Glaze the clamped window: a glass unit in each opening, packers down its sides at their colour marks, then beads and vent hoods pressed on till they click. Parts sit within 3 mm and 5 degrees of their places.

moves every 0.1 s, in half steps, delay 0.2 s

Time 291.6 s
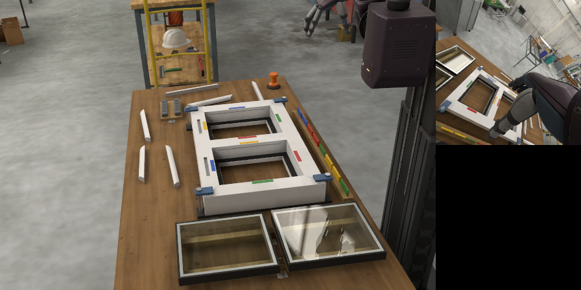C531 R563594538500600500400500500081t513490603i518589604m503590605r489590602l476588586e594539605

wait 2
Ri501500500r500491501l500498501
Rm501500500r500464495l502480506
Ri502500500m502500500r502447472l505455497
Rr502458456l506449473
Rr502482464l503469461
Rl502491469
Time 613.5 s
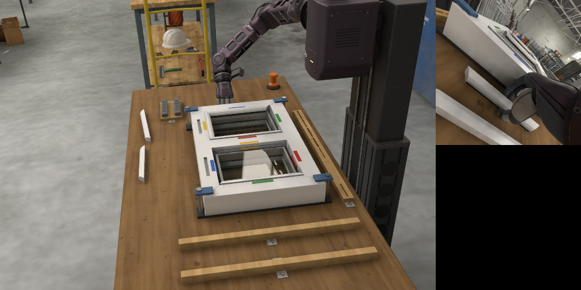C531 R498702643501598482508482402026t512520604i520559605m505559605r492534556l482533550e542621680

Rt500505500i500496500m500495500
Ri500496500m500495500
Rt500504500i500495500m500495500
Rt500499500i500495500m500499500
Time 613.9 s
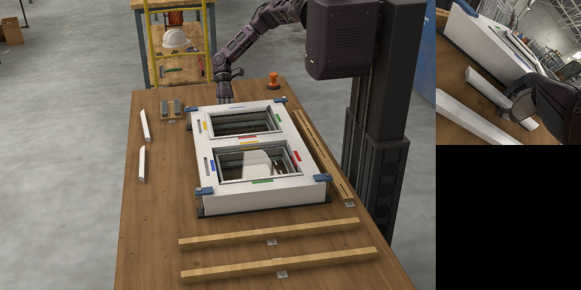C531 R498702643501598482508482402018t512523604i520554605m505553606r492534556l482533550e542621680

Rt500501500i500499500m500498499
Rt501506498i500499499m500496498r500500499
Rt501511497i499497498m500495497r500500498l500500498
Rt501513496i499495498m500494497r500500497
Rt501512497l501500498
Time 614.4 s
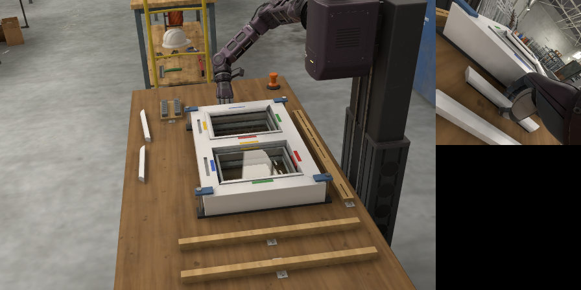C531 R498702643501598482508482402014t513524604i520552605m505551605r492534555l482533550e542621680

Rr500500498l501501498
Rr500500498
Rr500500498l500500498
hold
R501490496r500500498l500500498
R501468496
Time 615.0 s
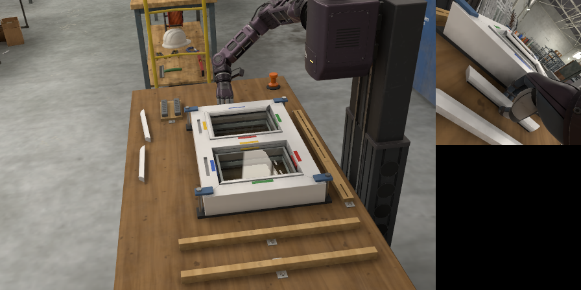C531 R498702643501598482508482402014t513525604i520551605m506551605r492534551l482533546e542621680

R500434497
R500400500r500501498l500501498
R506386484500494500500
R516386458499482499500
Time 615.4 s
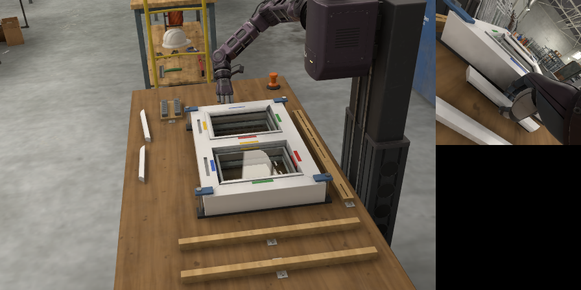C531 R498691643501598482508481402014t513525604i520551605m506551605r492534549l482534544e545614683

R528414423499466499500
R536452393499452499500m499494498r499501499l500501500
R542486374499442499500
R545498368500438500500e436564464
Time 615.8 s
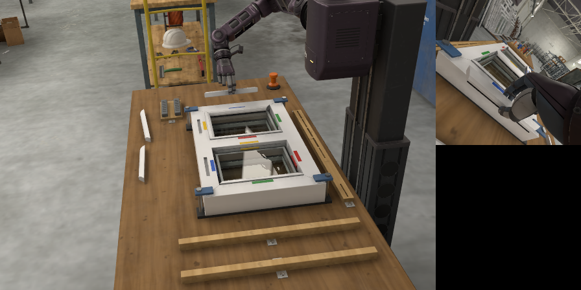C531 R502674633504598482523481405014t513525604i520551605m506551605r492535548l482535543e545609684

R546500367500438500500e423568451
R547500365500440500500e410564436
R547500365499440499500e395548420
R546498367499440499500e382526401
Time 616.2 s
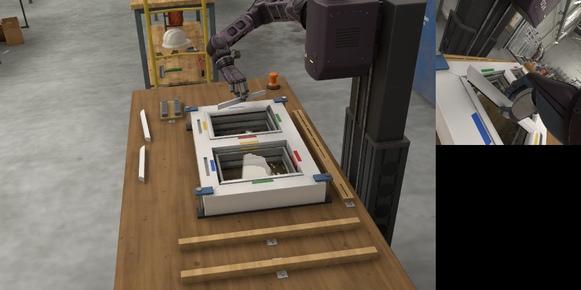C531 R511674608511598485560481422014t513525604i520551605m505551605r491535547l482535543e530622675

R546498367499440499500e375504381
R549500364500440500500e375488357
R549500367500440500500e384472336
R550498365499440501500e402462312
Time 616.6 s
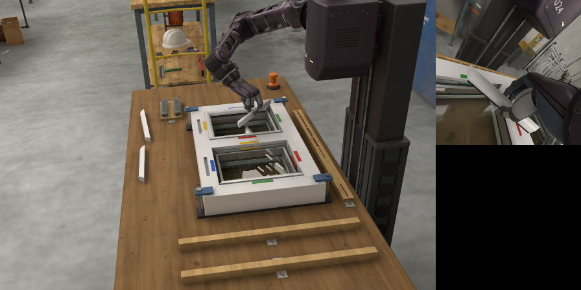C531 R520674582517598491586481453014t513525604i520551605m505551605r491535547l482535543e506624652

R547500368500442500500e432462303
R548504371499442499500e464474300
R542514395499452499500e491486332
R531528429497468500500e507500383
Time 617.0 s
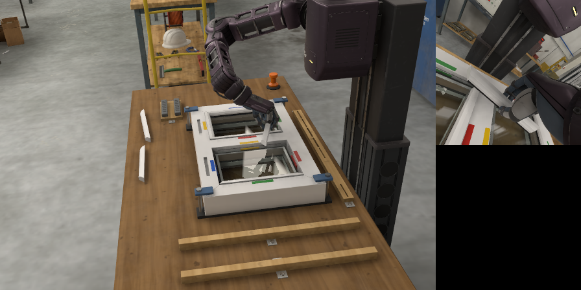C531 R530674553519598500598481496014t513525604i520551605m505551605r491535547l482535543e491618613

R516528464499484501500
R506518487
hold
hold
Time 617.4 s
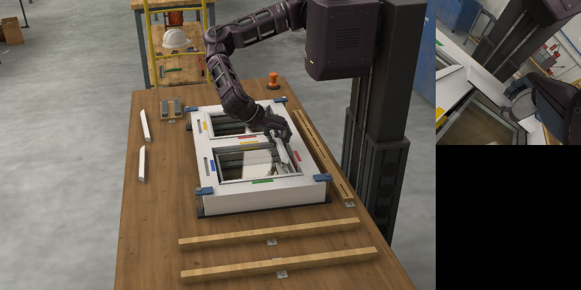C531 R534679543519598503597481512014t513525604i520551605m505551605r491535547l482535543e493618597

hold
R522506493506496502500
R539514486510492504500e513518461
R543522482511490502500e522536458
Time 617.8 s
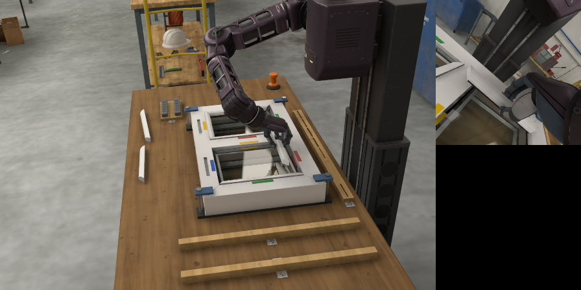C531 R534679543519598503597481512014t513525604i520551605m505551605r491535547l482535543e493618596

R531524480509494502500e522540469
R521516479t500512497r500501500e520534478
R511508478e516526482
R507502480e512520489
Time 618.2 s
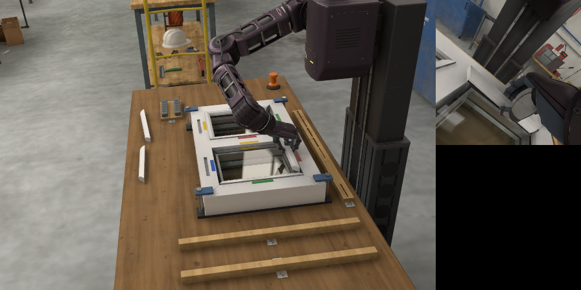C531 R542684539517598511597482516014t513525604i520551605m505551605r491536547l482535543e497625589

R506502484497500500500e509516492
R505502491493500499500e506516505
R501504496490500499500e504518517
R500506497487500499500
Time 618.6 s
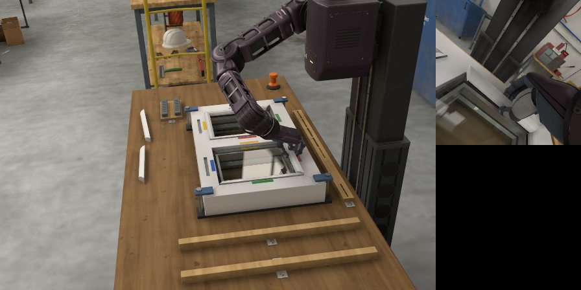C531 R543684537517598509597482516013t513525604i520552605m505551605r491536547l482535543e499629588

R501506499487500499500
R504504498491502498500
R505504497496504499500t498511497
R508502497
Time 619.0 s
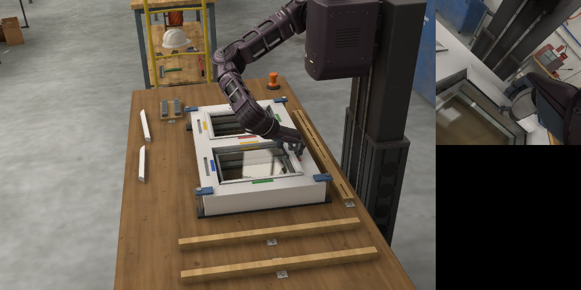C531 R543685537518598502597482517013t513525604i520552605m505551605r491536547l482535543e499631591

R510502498
hold
R505502497499502499500m500496499
hold
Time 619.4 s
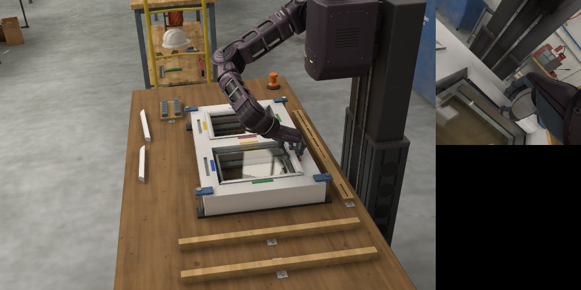C531 R543685537518598501597482516014t513524605i520551605m505550605r491536547l482535543e499632592

hold
R503500497
hold
hold
Rt498513496
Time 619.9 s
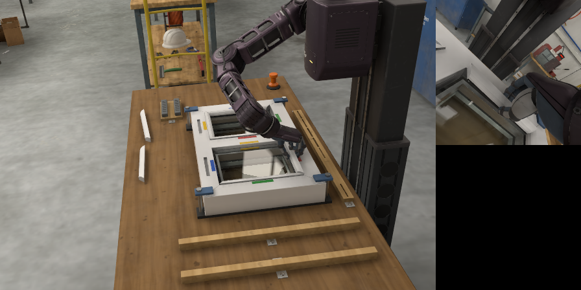C531 R543685537518598500597482515013t513525605i520551605m505550605r491536547l482535543e499632592

R501500499
hold
hold
hold
R501500499
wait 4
Rt499507498i500498499m500497499
Rt500501500i500499500m500499500
Rt500498500i500502500m500502500
Rt500496500i500504500m500504500
Rt500493500i500508500m500510500r500500501l500500501
Rt500495500r500498503l500498502
Rr500498505l501498505
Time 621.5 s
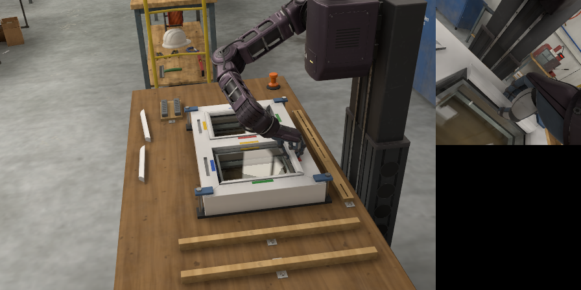C531 R543685537518598500597482515020t513521605i520554605m505554606r491536547l482535543e499632593

Rr500499503l500499503
Rr500500502
Rr500500502l500500501
R504496498500500506500t500501500
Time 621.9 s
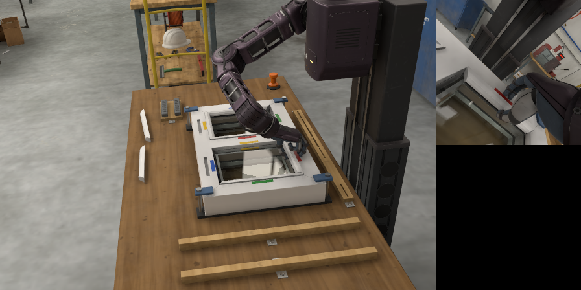C531 R543685537518598500597482515031t513517605i520560605m505561606r492534552l481534547e499632593

R507490498500500516500r500500502l500500501e500498497
R508486497500498524500r500500502l500500501e500496494
R501484499500500527500
R490486499500500521500l501500501
